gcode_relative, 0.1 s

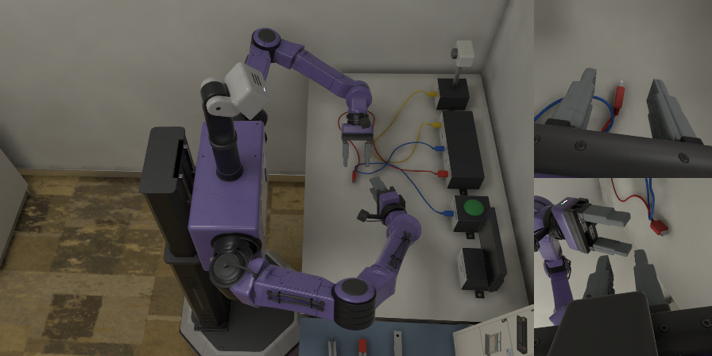R 447 114 880, -25 91 -34, 8 -33 -94, 26. L 400 227 840, -1 -72 -69, -100 2 0, 56. Base. Camera 238 -763 2224, -7 56 -83, 100 4 -6

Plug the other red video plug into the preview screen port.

G4 P0
